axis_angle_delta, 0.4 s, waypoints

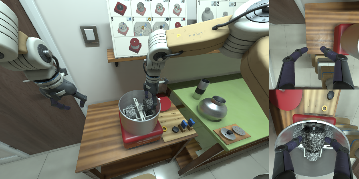R 430 -186 250, 0 -1 -100, -100 -4 0, 61, tips 0 -41 146, 0 37 146. L 420 163 326, 24 2 -97, 3 -100 -2, 35, tips 0 26 146, 0 -26 147. Base. Head -14 38. Camera 112 -21 615, 76 -19 -62, -24 -97 0

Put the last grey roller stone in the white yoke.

right position: 0.0 0.0 -3.0; gripper: 4.7; thumb: 0.0 3.8 -1.2; index: 0.0 -5.2 -2.4
left position: 0.0 0.0 0.0; rotation: -0.98 0.18 0.01 0.5; gripper: 3.6; index: 0.0 0.0 0.0
base: 0.0 0.1 0.0
head: 0.1 0.0
